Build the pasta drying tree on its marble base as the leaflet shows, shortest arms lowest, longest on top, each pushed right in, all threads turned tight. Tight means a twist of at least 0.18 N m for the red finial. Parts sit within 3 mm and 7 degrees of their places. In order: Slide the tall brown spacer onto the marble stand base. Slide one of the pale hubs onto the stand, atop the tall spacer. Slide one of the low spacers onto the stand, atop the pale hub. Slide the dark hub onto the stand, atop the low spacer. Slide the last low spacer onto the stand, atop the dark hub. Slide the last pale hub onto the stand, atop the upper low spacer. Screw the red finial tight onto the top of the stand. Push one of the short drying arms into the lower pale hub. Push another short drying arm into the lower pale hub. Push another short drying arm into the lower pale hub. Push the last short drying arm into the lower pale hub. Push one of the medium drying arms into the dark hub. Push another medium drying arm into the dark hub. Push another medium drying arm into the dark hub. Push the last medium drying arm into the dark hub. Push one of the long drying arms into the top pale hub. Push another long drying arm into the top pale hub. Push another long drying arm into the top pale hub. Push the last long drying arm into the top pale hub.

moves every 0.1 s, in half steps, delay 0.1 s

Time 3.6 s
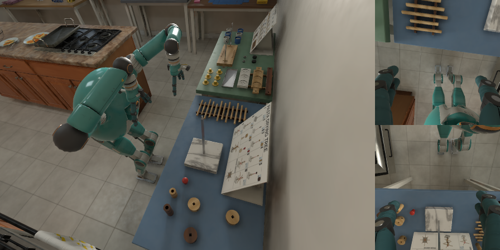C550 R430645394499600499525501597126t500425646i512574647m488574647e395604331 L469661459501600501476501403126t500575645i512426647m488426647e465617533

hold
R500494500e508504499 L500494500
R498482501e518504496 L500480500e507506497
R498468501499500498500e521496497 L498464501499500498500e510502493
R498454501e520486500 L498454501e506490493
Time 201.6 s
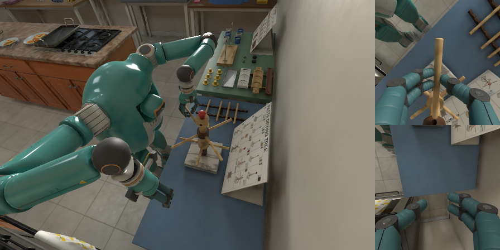C550 R462632290516598494593483468034t500474646i512525646m488525647e381590282 L485666405501600500590499544007t500512644i512487646m488488646e515611475

L500502500
hold
Lt500489496i500509497m500509497
hold
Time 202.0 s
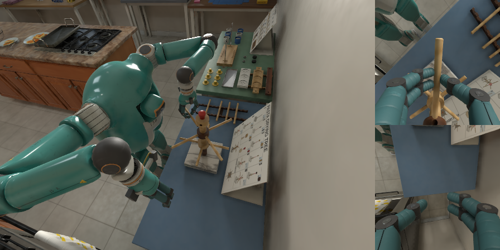C550 R462632290516598494593483468034t500474646i512525646m488525647e381590282 L485667405501600500589500545007t500512644i512488646m488488646e515612474

L503502496
L506500490
L509500486
L509500486
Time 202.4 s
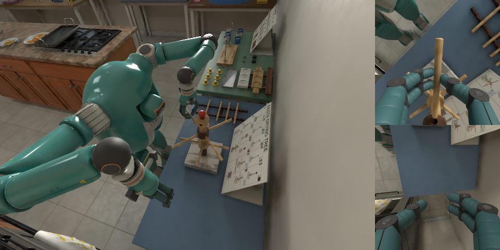C550 R462632290516598494593483468034t500474646i512525646m488525647e381590282 L486667403500600500589500545007t500512645i512488646m488488646e515612473

L506500490499500498500
L502500495
hold
hold
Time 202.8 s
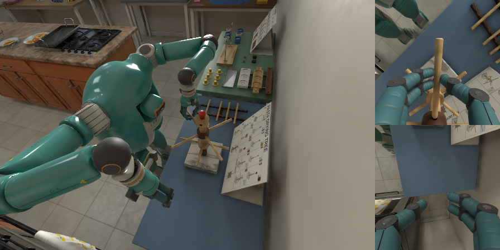C550 R462632290516598494593483468034t500474646i512525646m488525647e381590282 L487667401501600500589499545007t500512645i512488646m488488646e516612472

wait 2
L501500497
L502500495
L503500494
L504500495
L503500496
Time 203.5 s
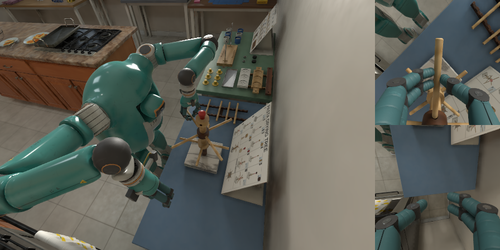C550 R462632290516598494593483468034t500474646i512525646m488525647e381590282 L487667401501600500589499545007t500512645i512488646m488488646e516612471

L502502495
L503502494
L504500491498500501500
L504500491
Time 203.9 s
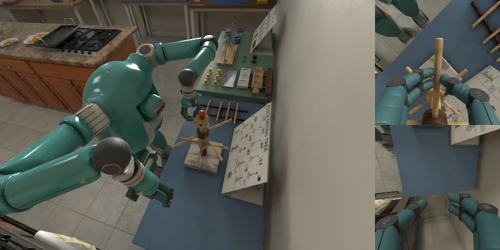C550 R462632290516598494593483468034t500474646i512525646m488525647e381590282 L488667399501600500589499545007t500511645i512488646m488488646e516612470

L504502491497500499500
L504502491
L504502491
L504500491
